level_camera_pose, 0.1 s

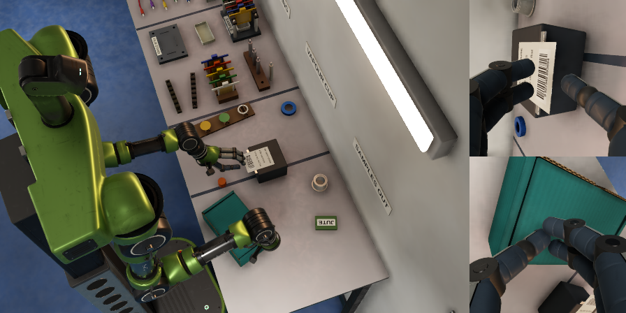R -31 1722 601, -36 89 27, -82 -44 35, 0, tips 0 -6 146, 12 4 146, -12 7 147. L -74 1754 896, 88 47 -3, -47 87 -15, 23, tips 0 21 145, 12 -20 147, -12 -19 146. Base. Camera 2707, -4 88 47, 100 5 0
R492931400464589527418456535000t500500500i500500500m500500500 L482938474588547497453587485023t500500500i500500500m500500500 B500500500

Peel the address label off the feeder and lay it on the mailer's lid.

Rt500509495i500493497m500494497 L486941476588547497453587484024m500499500
